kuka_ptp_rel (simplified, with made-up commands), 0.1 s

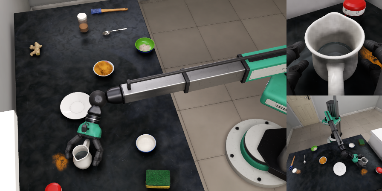R joints -47 244 244 56 -64 17, 647 917 43, -24 83 -50, 96 28 0, 96, tips 18 -56 147, 18 56 147, -18 56 147, -18 -56 147. Torso joints 587. Camera 126 1333 1320, 30 -51 -80, -85 -53 1

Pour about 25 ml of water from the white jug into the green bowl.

GRIP(96.0)
